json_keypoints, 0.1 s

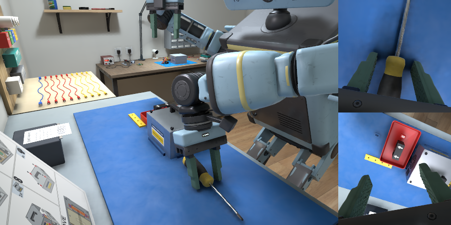R 412 -208 314, 0 -1 -100, -56 83 -1, 70. L 509 159 25, 2 34 -94, 100 -5 0, 50. Base. Camera 773 461 365, -44 -80 -40, -87 49 -1
{"right": {"points": [411.5, -207.6, 433.8, 437.2, -245.6, 314.1, 386.4, -171.2, 313.4]}, "left": {"points": [506.9, 117.7, 137.6, 543.9, 157.3, 24.9, 473.6, 160.8, 25.0]}, "base": [0.0, 0.0, 0.000]}

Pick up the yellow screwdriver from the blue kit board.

{"left": {"points": [506.9, 117.9, 137.5, 523.9, 158.4, 24.8, 493.6, 159.9, 24.8]}, "base": [0.0, -0.1, 0.000]}
